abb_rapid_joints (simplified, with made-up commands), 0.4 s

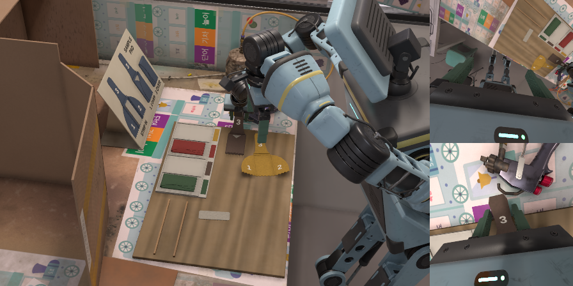R joints 61 82 -79 98 60 -71 133, 324 -593 809, -9 -35 -93, -96 27 -1, 43. L joints 145 17 -93 77 -54 106 -116, 433 69 1326, 0 0 -100, 0 -100 0, 110. Torso joints 483. Base. Camera 735 1190 2251, -13 -75 -65, -99 16 3
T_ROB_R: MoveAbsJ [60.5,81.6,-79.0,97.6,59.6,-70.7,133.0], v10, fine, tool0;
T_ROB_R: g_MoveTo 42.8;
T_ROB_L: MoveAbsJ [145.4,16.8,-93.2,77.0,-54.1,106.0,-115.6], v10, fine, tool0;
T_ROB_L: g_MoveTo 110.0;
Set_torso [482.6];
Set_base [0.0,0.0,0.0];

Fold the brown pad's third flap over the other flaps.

T_ROB_R: MoveAbsJ [66.7,74.6,-85.6,101.1,46.1,-90.3,143.5], v80, fine, tool0;
T_ROB_R: g_MoveTo 38.3;
T_ROB_L: MoveAbsJ [145.8,16.8,-93.0,76.9,-54.0,106.2,-115.5], v10, fine, tool0;
Set_torso [481.1];
Set_base [-0.1,0.0,0.0];
